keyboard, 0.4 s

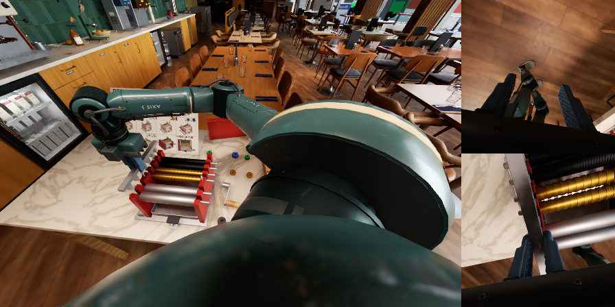R -288 370 299, 1 100 1, 99 -1 -11, 15. L -432 308 -294, 1 100 1, -34 0 94, 61. Base. Head -55 46. Camera 569, 0 72 69, 100 0 0

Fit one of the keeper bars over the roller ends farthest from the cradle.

R> f11 x15
